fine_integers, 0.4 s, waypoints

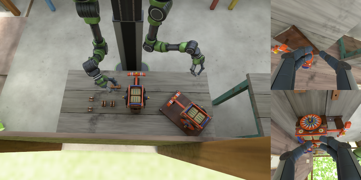R 471 -69 255, 3 64 -77, -100 -1 -5, 19, tips 0 -19 145, 12 17 146, -12 17 147. L 309 561 175, 60 9 -79, -25 97 -8, 17, tips 0 17 145, 12 -17 147, -12 -16 146. Base. Camera 882 109 1302, -35 -3 -94, -3 100 -2
47110,-6892,25519,-18263,17792,6157,1879,0,-1862,14519,1151,1743,14631,-1151,1710,14654,30936,56097,17477,-3445,24651,54,1658,0,1717,14546,1151,-1675,14654,-1152,-1626,14631,0,0,0

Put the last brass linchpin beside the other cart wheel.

done
